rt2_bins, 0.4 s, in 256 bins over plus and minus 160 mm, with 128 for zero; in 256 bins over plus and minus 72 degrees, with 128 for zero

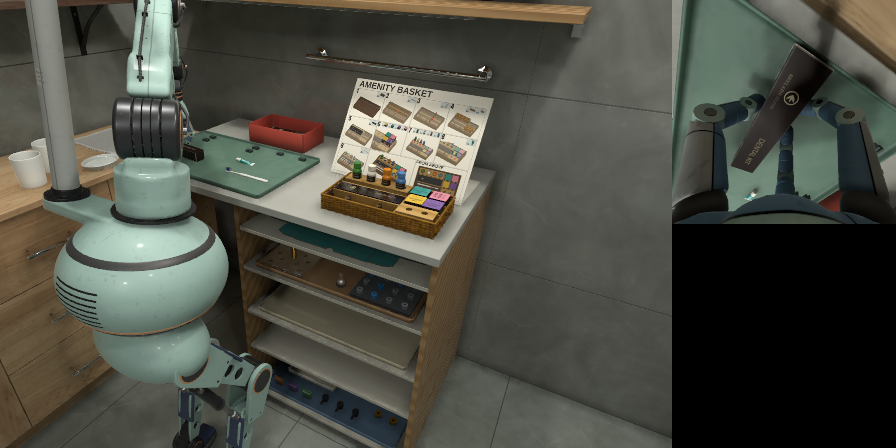R 408 422 865, -4 7 -100, 100 -4 -4, 39, tips 0 -33 146, 20 15 144, -19 15 144. Base. Camera -613 -718 1390, 77 40 -50, 47 -88 2

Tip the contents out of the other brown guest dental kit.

0 128 123 127 128 128 128 213 128 128 128 128 128 128 128 128 128 128 128 128
